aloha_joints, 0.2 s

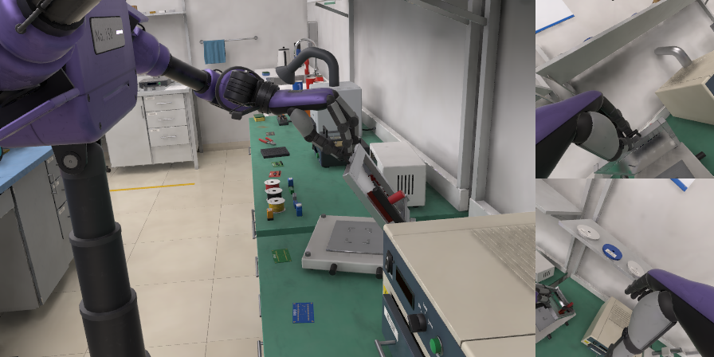R joints 116 37 -66 109 -94 109 -111, 631 -209 1613, 0 -1 -100, 100 0 0, 168, tips 26 -19 216, 37 182 218, 7 183 219, -22 184 213, -49 181 180. L joints 52 43 -72 136 -2 -73 69, 685 103 1162, 51 -17 -84, -79 28 -54, 0, tips 26 -68 217, 37 -93 219, 7 -94 219, -21 -96 213, -49 -94 191. Torso joints 655. Camera 441 -1163 1538, 2 94 -33, 100 -5 -7
[0.902, 0.752, -1.265, 2.369, -0.032, -1.271, 1.210, 0.00, 0.026, -0.068, 0.217, 0.037, -0.093, 0.219, 0.007, -0.094, 0.219, -0.021, -0.096, 0.213, -0.049, -0.094, 0.191, 2.027, 0.651, -1.156, 1.903, -1.642, 1.899, -1.937, 1.00, 0.026, -0.019, 0.216, 0.037, 0.182, 0.218, 0.007, 0.183, 0.219, -0.022, 0.184, 0.213, -0.049, 0.181, 0.180, 0.655]

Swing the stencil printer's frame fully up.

[0.995, 0.699, -1.233, 2.296, 0.105, -1.287, 1.178, 0.00, 0.030, -0.101, 0.204, 0.035, -0.075, 0.212, 0.007, -0.087, 0.215, -0.021, -0.093, 0.211, -0.049, -0.095, 0.191, 2.027, 0.653, -1.154, 1.904, -1.639, 1.899, -1.937, 1.00, 0.026, -0.018, 0.216, 0.037, 0.182, 0.218, 0.007, 0.183, 0.219, -0.022, 0.184, 0.213, -0.049, 0.181, 0.180, 0.655]
